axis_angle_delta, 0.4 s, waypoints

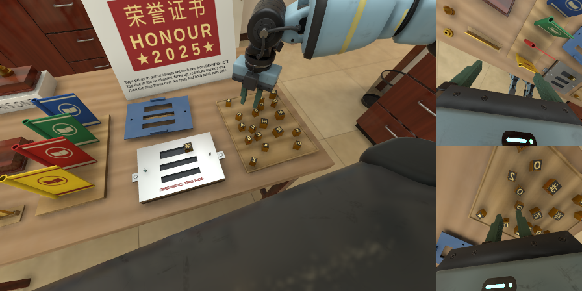R 527 -246 60, 1 0 -100, -74 -68 -1, 29. L 450 350 233, 0 0 -100, 20 -98 0, 110. Base. Head -20 58. Camera 201 -24 423, 49 -18 -85, -35 -94 0

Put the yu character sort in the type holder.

right position: 2.3 -6.6 0.1; rotation: 0.00 0.00 -1.00 41.5
left position: 0.0 0.0 0.0
head: 0.1 0.0
